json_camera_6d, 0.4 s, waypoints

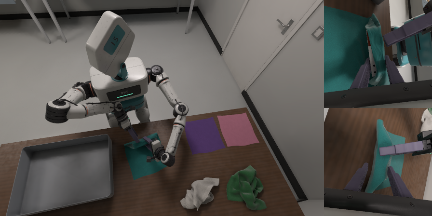R -168 198 1050, 40 79 46, 31 36 -88, 56. L -109 222 1069, -54 -22 81, -17 -92 -36, 38. Base. Camera 1888, 6 -51 -86
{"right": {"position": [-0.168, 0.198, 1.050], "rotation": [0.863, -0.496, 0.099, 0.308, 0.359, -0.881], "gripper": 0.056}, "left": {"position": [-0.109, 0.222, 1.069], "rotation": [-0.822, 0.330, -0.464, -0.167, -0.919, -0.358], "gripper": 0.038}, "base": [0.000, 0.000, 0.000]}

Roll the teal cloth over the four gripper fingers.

{"right": {"position": [-0.166, 0.210, 1.059], "rotation": [0.857, -0.503, 0.111, 0.297, 0.307, -0.904], "gripper": 0.056}, "left": {"position": [-0.108, 0.222, 1.068], "rotation": [-0.821, 0.329, -0.467, -0.164, -0.919, -0.359], "gripper": 0.030}, "base": [0.000, 0.000, 0.000]}
